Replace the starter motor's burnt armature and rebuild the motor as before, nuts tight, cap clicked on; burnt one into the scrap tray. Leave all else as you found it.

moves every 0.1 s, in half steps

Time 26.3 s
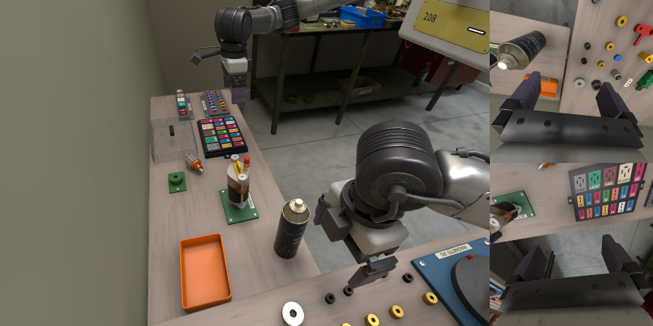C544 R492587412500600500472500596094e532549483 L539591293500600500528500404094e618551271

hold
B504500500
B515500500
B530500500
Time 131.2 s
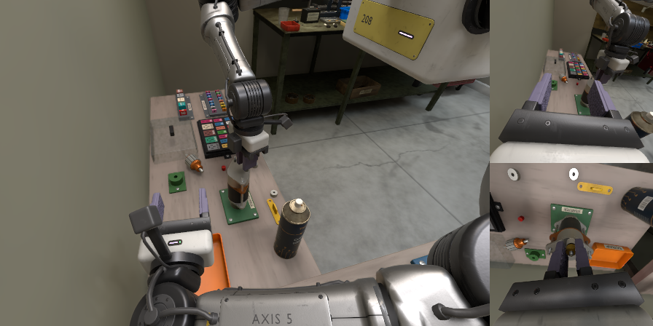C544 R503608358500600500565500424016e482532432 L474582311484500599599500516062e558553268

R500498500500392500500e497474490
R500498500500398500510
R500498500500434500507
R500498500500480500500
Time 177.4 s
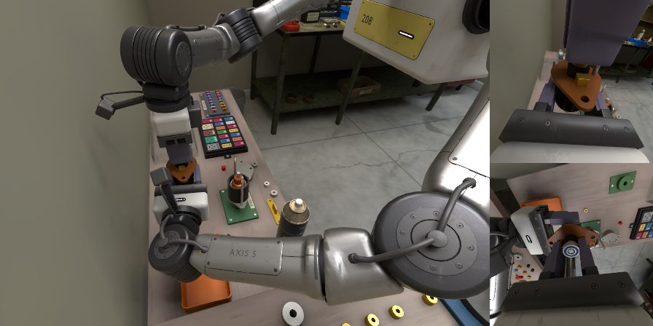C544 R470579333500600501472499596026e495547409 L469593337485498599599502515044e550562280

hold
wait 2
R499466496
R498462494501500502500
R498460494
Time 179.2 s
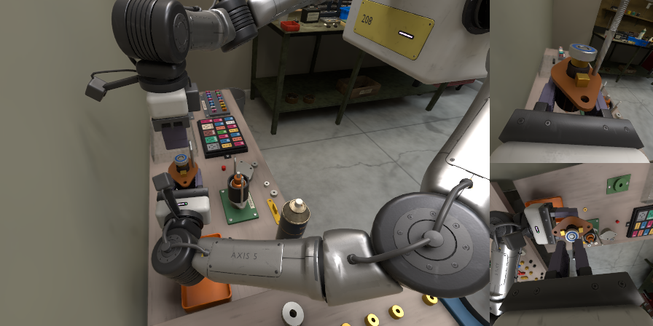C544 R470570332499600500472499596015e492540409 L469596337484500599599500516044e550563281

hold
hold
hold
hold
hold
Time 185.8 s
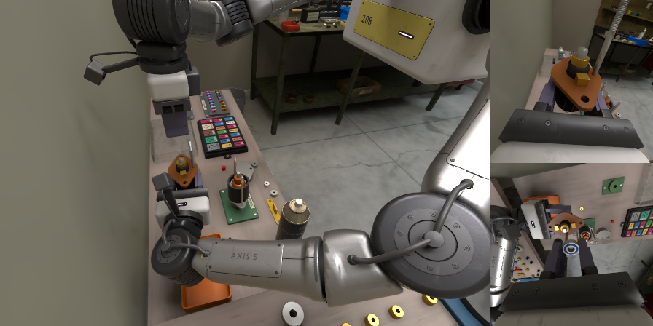C544 R470566338498600500468499595025e489538414 L469596336484500599599500516044e550563281

R498526575501490498500e470506585
R499554584501490498500e480530593
R499568585499490498500e489542594 L500500500
R499570584499490498500e496542590
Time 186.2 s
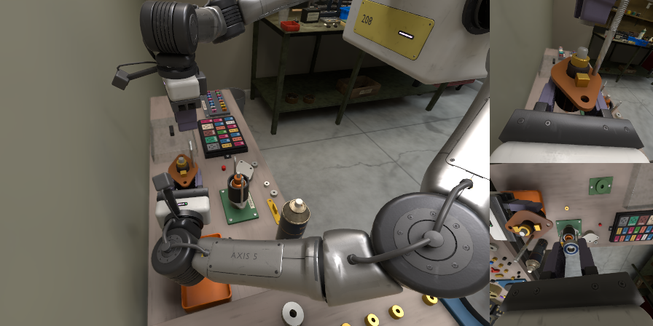C544 R469577356499600500460500592025e484543433 L469596336484500599599500516044e550563281

R499576577502490499500e504542582
R498582567502492499500e511544570
R498590552500492500500e516544556
R499598540500490500500e519542538
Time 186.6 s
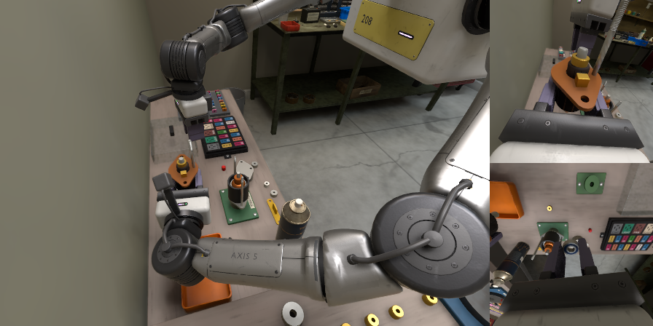C544 R469596370499600500454499589025e487553448 L469597337484500599599500516044e550563281

R498604523500490500500e526550518
R500606508500490500500e529552500
R501608502500492500500e526546491
R500606500500492500500e524538483
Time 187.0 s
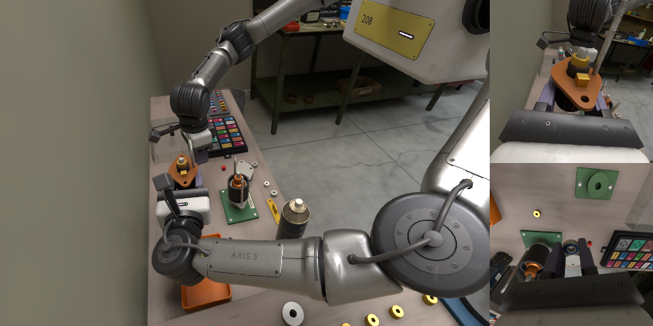C544 R469620372500600501448499585025e492563450 L469597337484500599599500516044e550563281

R500606500500490500500e525536478
R500604500498492501500e525536472
R500598500498492501500e524534468
R500584500500492500500e522528469
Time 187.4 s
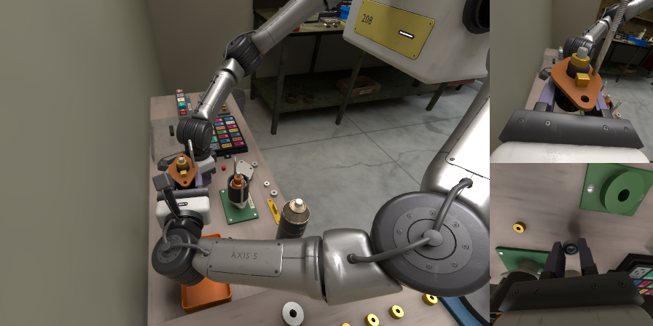C544 R469643372501600501442500582025e498571444 L469597337484500599599500516044e550563281

R498558501e517522472
R498532501e509512481
R499514502e503506489
R501508502e500506494
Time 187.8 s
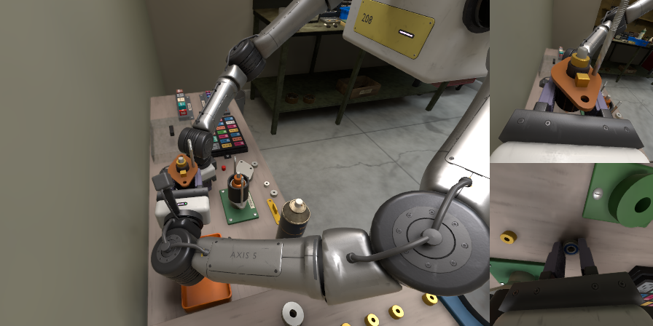C544 R469648372501600501441500581025e501573441 L469596337484500599599500516044e550563281

Re500504494
Re499502496
Re502502491
Re502504493
Re502506493
Re502504493
Re504506491
R502512501e502508491
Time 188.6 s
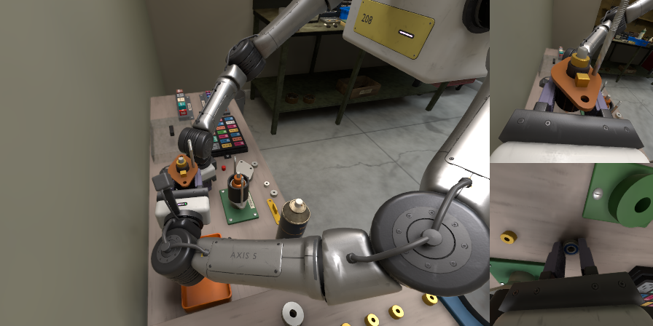C544 R469648372500600501441500581025e501573441 L469596337484500599599500516044e550563281

R502514501e503508489
Re505506488
Re502506493
Re504506491
Re503506489
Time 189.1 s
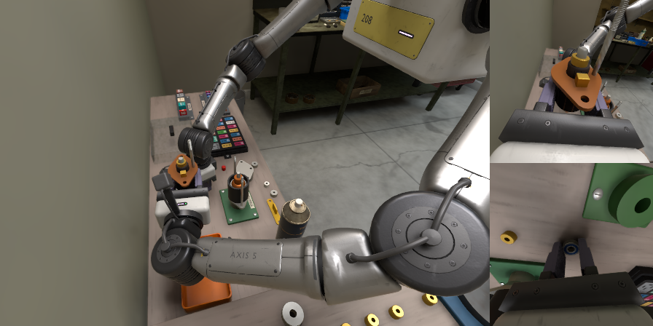C544 R469648372500600501441500581025e501573441 L469597337484500599599500516044e550563281

Re503506489
Re505506488
Re504504491
R502510501e500506492
R502526501500500500510e500502494
R502524501
hold
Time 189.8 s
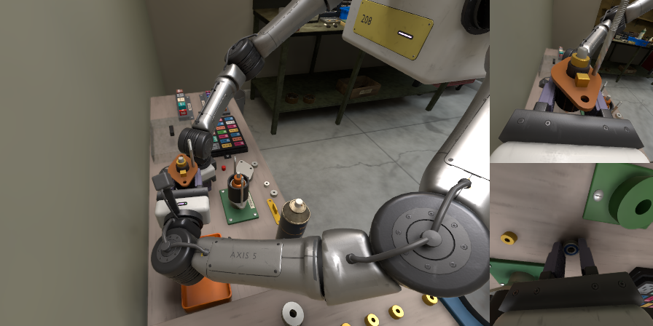C544 R469649372500600500441500581027e500572441 L469596337484500599599500516044e550563281

hold
hold
hold
R504510499
R504490499
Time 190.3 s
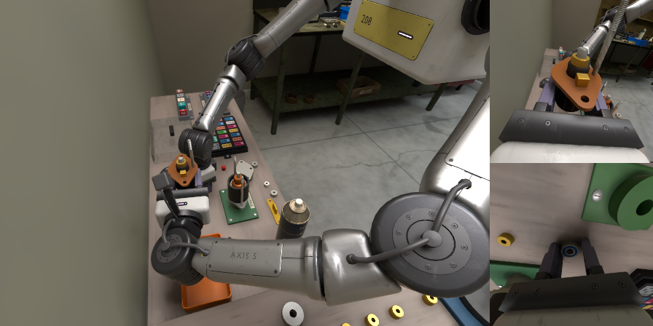C544 R469649372500600500441500581035e500573441 L469596337484500599599500516044e550563280

R504462499500504500500
R500424500500506500500
R497402503500506500500
R498394501500508500500
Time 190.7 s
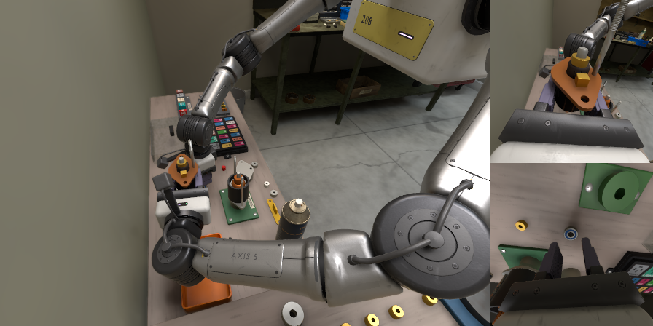C544 R469635372500600500444500583035e496569447 L469596337484500599599500516044e550563280

R500394500502508499494e472460520
R500392500500508500500e471456516
R499392498500508500500
R500394500500508500500
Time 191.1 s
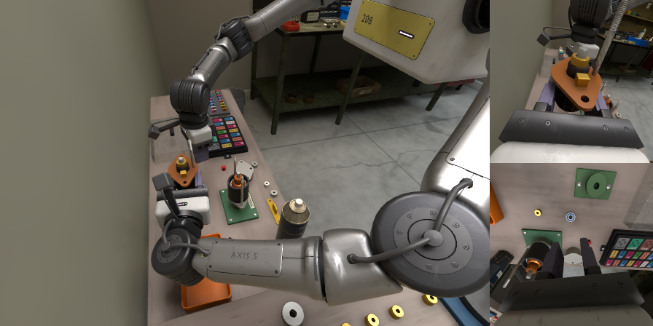C544 R469612372500600500449500586029e491560451 L469596337484500599599500516044e550563281

R501396496500508500500
R500398484501508498500
R499404465500508500500
R501414444500508500500
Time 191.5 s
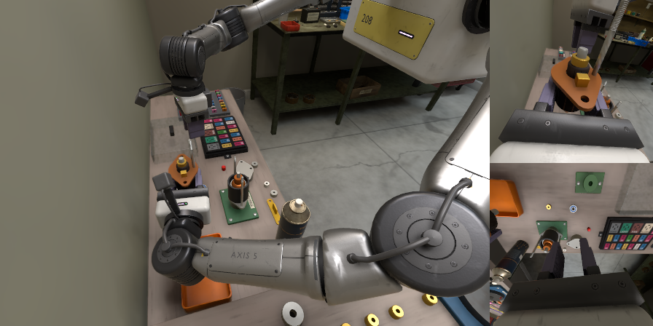C544 R469589368500600500455500589029e486552448 L469596337484500599599500516044e550563281

R503424429500506500500e488458427
R503428420500506500500e490448420
R503428420500508500500e490432422
R501430423500508500500e497434422
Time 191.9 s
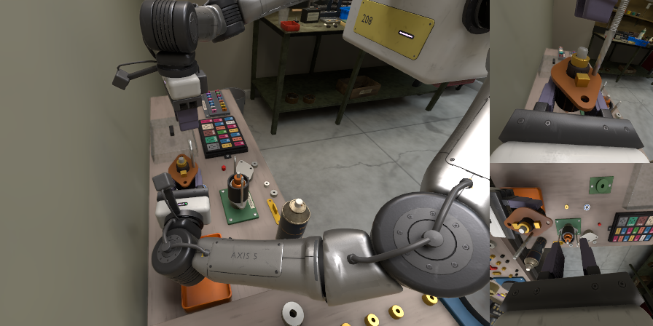C544 R470573352500600500460500592029e484540431 L469596337484500599599500516044e550563281

R502430425500508500500e505440422
R503440429500508500500
R501454437498506501500
R500494456498506501500
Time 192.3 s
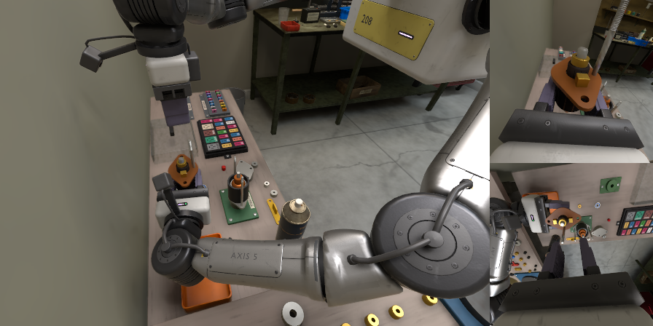C544 R470560336500600500465500594029e486529415 L469596336484500599599500516044e550563281

R501536475500506500500
R501574489500508500500
R499594498498508501500
R499590502499506502500
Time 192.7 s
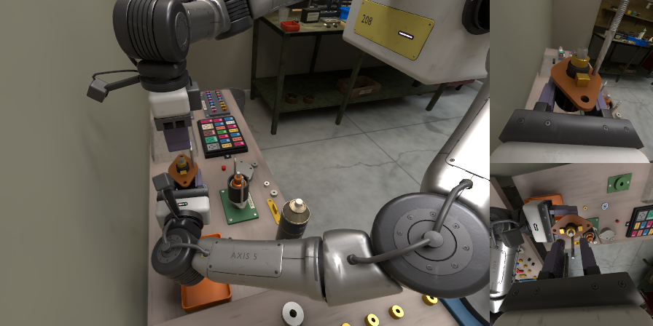C544 R470571333500600500470500595029e489536412 L469596336484500599599500516044e550563281

R498574501501504502500
R499554498500502500500
R499536498
R500520500
